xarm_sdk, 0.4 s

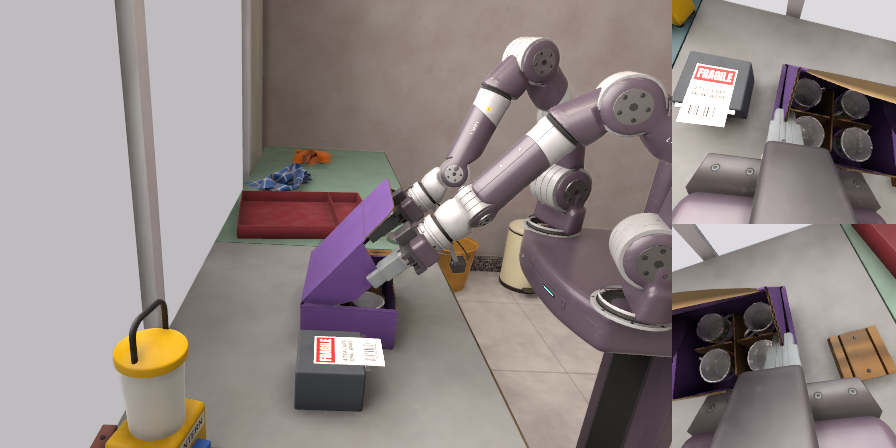R 484 -108 146, 72 -2 -69, -4 -100 -2, 3. L 488 110 146, 72 0 -69, 2 -100 2, 3. Base. Camera 556 949 566, 1 -93 -36, -100 -4 6
right.set_servo_cartesian([484.2, -108.0, 145.7, -178.3, -46.3, -3.7])
right.set_gripper_position(27)
left.set_servo_cartesian([487.5, 110.3, 146.4, 178.0, -46.4, 2.8])
left.set_gripper_position(28)
base.move(0.0, 0.0, 0.0)

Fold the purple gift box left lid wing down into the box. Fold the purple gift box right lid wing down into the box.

right.set_servo_cartesian([477.2, -110.5, 113.9, -178.6, -55.4, -2.7])
right.set_gripper_position(0)
left.set_servo_cartesian([482.5, 110.7, 114.8, 178.5, -55.2, 1.3])
left.set_gripper_position(0)
base.move(0.4, -0.2, -0.1)
